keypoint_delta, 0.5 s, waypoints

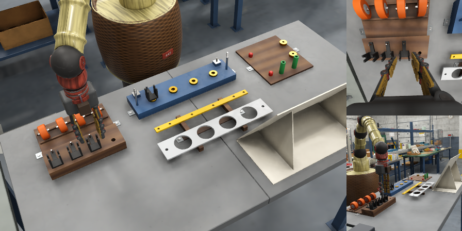R -297 884 755, 0 100 0, 88 0 47, 46. Camera 992, -4 73 68, 100 5 0

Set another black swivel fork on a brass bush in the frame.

R500535500
